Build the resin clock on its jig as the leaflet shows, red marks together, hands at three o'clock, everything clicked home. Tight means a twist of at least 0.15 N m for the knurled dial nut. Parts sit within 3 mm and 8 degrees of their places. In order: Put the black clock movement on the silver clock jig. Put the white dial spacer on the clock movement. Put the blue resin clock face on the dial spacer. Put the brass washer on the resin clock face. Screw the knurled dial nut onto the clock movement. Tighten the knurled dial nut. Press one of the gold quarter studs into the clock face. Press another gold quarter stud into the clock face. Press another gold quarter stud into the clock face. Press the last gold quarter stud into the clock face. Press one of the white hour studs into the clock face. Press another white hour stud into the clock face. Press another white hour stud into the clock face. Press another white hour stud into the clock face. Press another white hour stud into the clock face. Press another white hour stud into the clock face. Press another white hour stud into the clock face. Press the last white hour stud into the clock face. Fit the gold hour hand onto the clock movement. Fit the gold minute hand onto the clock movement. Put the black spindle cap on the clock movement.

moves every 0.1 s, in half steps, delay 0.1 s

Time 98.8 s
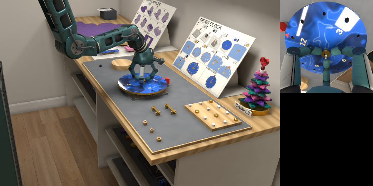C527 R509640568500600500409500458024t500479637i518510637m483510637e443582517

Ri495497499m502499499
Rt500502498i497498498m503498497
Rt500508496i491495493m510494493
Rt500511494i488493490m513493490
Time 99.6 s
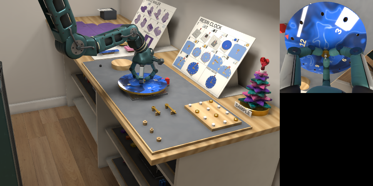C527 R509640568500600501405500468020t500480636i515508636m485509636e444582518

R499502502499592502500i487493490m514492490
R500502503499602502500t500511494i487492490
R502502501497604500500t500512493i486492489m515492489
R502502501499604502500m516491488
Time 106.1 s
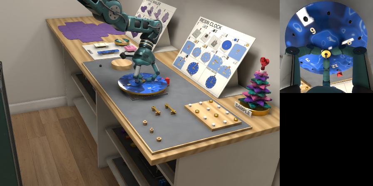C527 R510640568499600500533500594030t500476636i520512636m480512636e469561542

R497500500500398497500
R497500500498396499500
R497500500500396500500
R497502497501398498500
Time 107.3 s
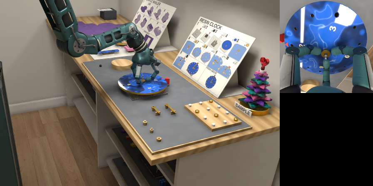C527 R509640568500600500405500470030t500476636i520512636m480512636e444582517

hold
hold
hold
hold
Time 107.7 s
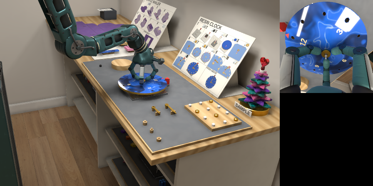C527 R509640568501600500409501458030t500476636i520512636m480512636e443582517

hold
R498502499
hold
R498500499499500502500
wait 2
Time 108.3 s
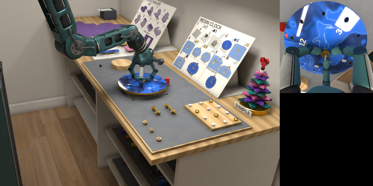C527 R509640568500600500409500458030t500476636i520512636m480512636e443582517

Rt500503500i498499500m502499500
Rt500505500i496498500m504498500
Rt500505500
Rt500499500i496498500m504497500
Ri496498500m504497500
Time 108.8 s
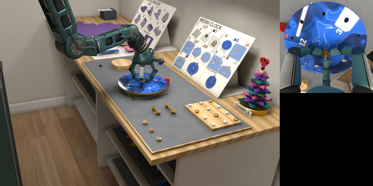C527 R509640568500600500409500458023t500479637i517510636m483510637e444582517

Ri496498500m501500500
Ri496497500
Rt500505498i495497496m506497496
Rt500509495i490494492m512493492
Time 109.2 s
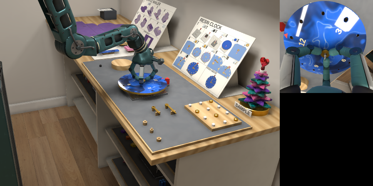C527 R509640567500600499409500458020t500478636i513508636m485509636e443582517

Ri491495492
R502500501500502500500t500509495i490494492m512493492
R502500501500522500500
R502500501500546500500
R499502502500570500500
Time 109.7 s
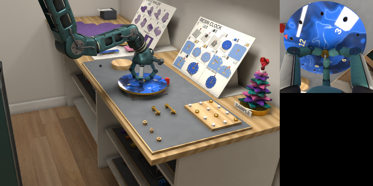C527 R509640567500600500407500464020t500479636i514508636m485509636e444582517

R502502501500590500500
R502502501500602500500t500510494i488493490m514492490
R502502501499604502500t500511493i486492489m515491488
R503502500499604502500t500513493i485492488m517490487
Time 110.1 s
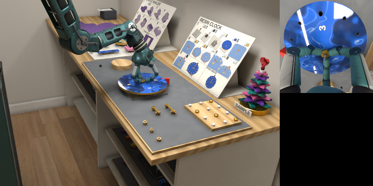C527 R509640568500600501406500534020t500479636i513508636m485509636e449578526

R503502500499604502500
R501502498499604502500
R503502497499604502500t500512492
R503502497499604502500
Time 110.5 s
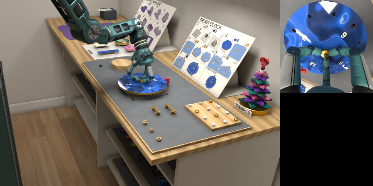C527 R509640569501600500447500585020t500479636i514508636m485509636e456572535

R501502496500604503500
R502502494500604503500
R501502493500604503500
R501502493502604501500
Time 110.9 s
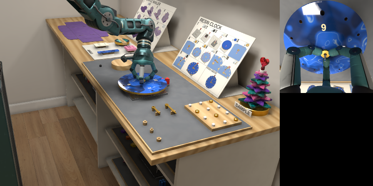C527 R509640569501600500529500596020t500479636i514508636m485509636e471559543

R499500492502606501500
R498500493500606503500
R498502493502604504500
R498502493503604503500
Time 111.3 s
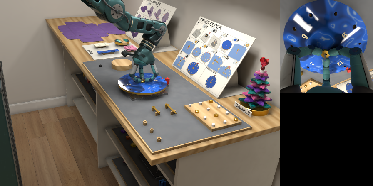C527 R510640568501600499588500548020t500479636i514508636m485509637e477556539

R497502495503606500500
R497502495503606500500
R497502495504604501500
R495502496503604503500
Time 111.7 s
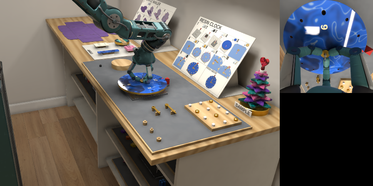C527 R510640568501600499597499474019t500479636i514508636m485509637e472566529

R495502496502604501500
R494502498503604500500
R494500498503606500500
R496500499503606500500
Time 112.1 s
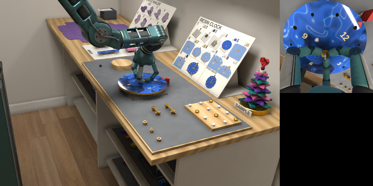C527 R510640567500600499552499415019t500479636i514508636m485509637e460576520

R494502501501604498500
R494502501501604498500
R496502502503602497500
R496500502503590497500
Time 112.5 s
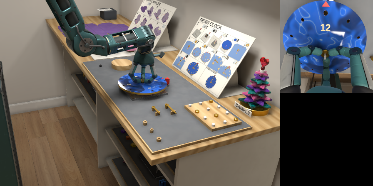C527 R509640567499600499488498401019t500479636i514508636m485509637e451580516

R497500503501570498500
R499500502501540498500
R500500503501516498500
hold
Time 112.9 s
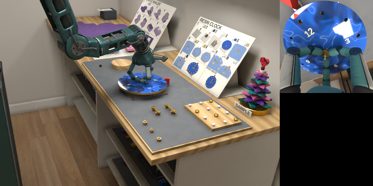C527 R509640567499600499441499420019t500479636i514508636m485509637e445582515

hold
Rt500510494i487494491m514493490
Rt500504498i495497497m506497497
Rt500499500i501500500m500500501
Rm499501500
Rt500498500i502501500m498501500
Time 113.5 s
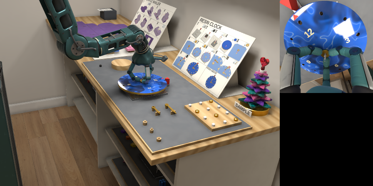C527 R509640567500600500439500420020t500478636i514508637m485509637e445582515

R500502500t500497500i502501500m498501500
Rt500496500i503502500m497502500
Rt500498500
Rt500501500i504502500m497502500
hold
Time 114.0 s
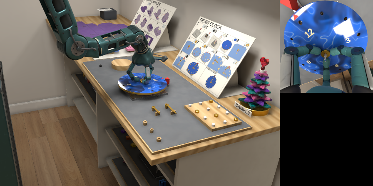C527 R509640568500600500439500420028t500474636i518510637m481511637e445582515

R500500500500498500500
R500500500500478500500
R501500498500454500500m500500499
R501500498500428500500
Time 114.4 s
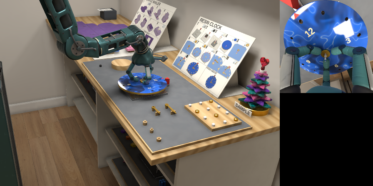C527 R509640568500600500444500417030t500476636i520511637m480512637e445582515

R501498498500410500500
R503498500500400500500
R503500500500396500500
R504500501502396501500
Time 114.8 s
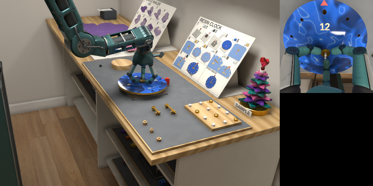C527 R509640567500600499503499400030t500476636i520512637m480512636e453579517

R503500503502396501500
R502498501500398500500
R502498501500398500500
R502500501500396500500
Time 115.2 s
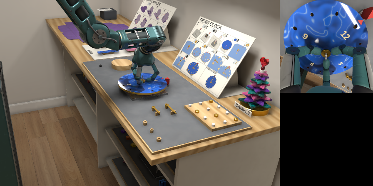C527 R509640567501600500578499437030t500476636i520512637m480512636e468570525

R502500501500396500500
R500500503500398500500
R500498503500398500500
R499498502498396499500
